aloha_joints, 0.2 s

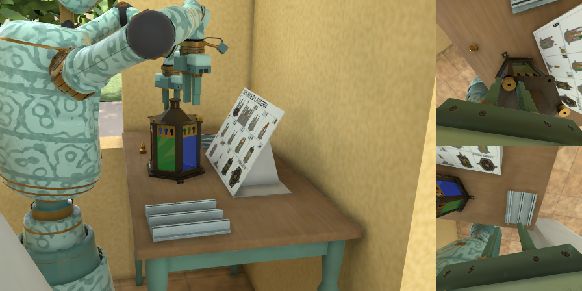R joints 148 64 -116 128 155 -115 85, 359 -280 1102, -1 -1 -100, 20 -98 0, 34. L joints 130 32 -122 115 131 -78 132, 433 138 986, 0 -1 -100, 61 -79 1, 33. Torso joints 292. Base. Camera -42 -1388 1336, 38 88 -29, 92 -39 2
[2.269, 0.559, -2.136, 2.015, 2.283, -1.368, 2.305, 0.30, 2.590, 1.125, -2.033, 2.230, 2.706, -1.999, 1.489, 0.31, 0.292, 0.000, 0.000, 0.000]

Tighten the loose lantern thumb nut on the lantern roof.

[2.248, 0.569, -2.113, 2.013, 2.278, -1.393, 2.206, 0.30, 2.590, 1.126, -2.033, 2.231, 2.706, -1.999, 1.490, 0.31, 0.292, 0.000, 0.000, 0.000]
